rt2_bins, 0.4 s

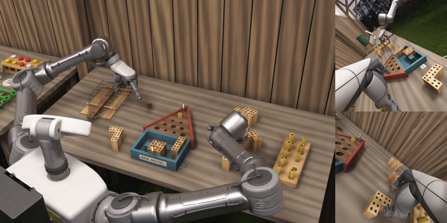R 665 -255 90, 0 0 -100, 96 28 0, 26, tips 14 21 134, 17 80 136, 7 47 80, -10 43 71. L 620 253 172, 0 0 -100, -21 98 0, 70, tips 9 8 134, 16 -110 135, 7 -47 80, -11 -43 71. Base. Camera -431 -839 1188, 62 51 -60, 61 -79 -4

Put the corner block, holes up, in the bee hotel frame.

0 128 126 109 130 129 126 208 128 132 128 128 122 128 128 128 128 128 128 128 128 128 128 128 128 128 82 128 128 128 128 128 128 128 128 128 128 128 128 128 128 128
